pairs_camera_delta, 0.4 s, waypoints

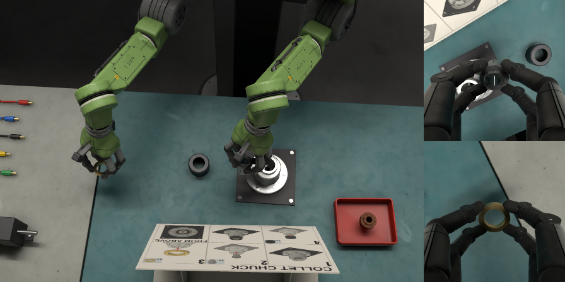R -283 67 1282, -12 63 76, -87 -44 23, 22, tips 19 -19 146, 18 19 146, -18 18 146, -18 -19 146. L 81 51 1229, -13 57 81, -85 -49 20, 16, tips 19 15 146, 18 -16 146, -18 -16 146, -18 16 146. Base. Camera 2175, -3 -37 -93

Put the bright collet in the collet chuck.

R: position x=+0 y=+0 z=+0 rotation rx=+0.0 ry=+0.0 rz=+0.0 grip=-15 thumb thumb_x=-1 thumb_y=+13 thumb_z=-5 index index_x=+2 index_y=-19 index_z=-8 middle middle_x=+2 middle_y=-17 middle_z=-7 ring ring_x=+2 ring_y=+18 ring_z=-7 | L: position x=+63 y=-8 z=+6 rotation rx=+11.6 ry=+4.5 rz=-8.4 grip=-15 thumb thumb_x=-1 thumb_y=-21 thumb_z=-11 index index_x=+0 index_y=+32 index_z=-17 middle middle_x=+0 middle_y=+31 middle_z=-16 ring ring_x=+0 ring_y=-30 ring_z=-16 | base forward=+0 left=+0 turn_left=+0.0
